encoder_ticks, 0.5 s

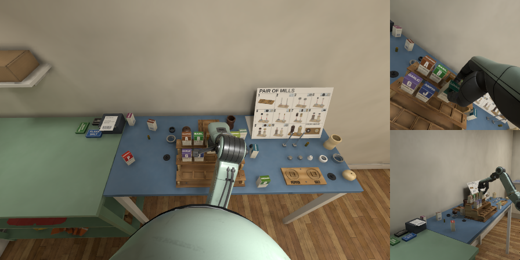R joints 14 6 139 15 -99 -11, 539 -36 232, 19 3 -98, 98 9 19, 13, tips 20 34 148, 21 78 150, 8 54 76, -13 52 67. Torso joints 722. Base. Head 5 50. Camera 107 6 837, 64 5 -77, 8 -100 0
2204,2118,3632,2215,923,1928,13,20,34,148,21,78,150,8,54,76,-13,52,67,722,0,0,2048,2100,2621

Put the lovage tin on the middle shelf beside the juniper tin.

2201,2045,3584,2209,1043,1898,0,21,50,144,22,63,146,8,54,76,-13,52,67,722,0,0,2048,2100,2621
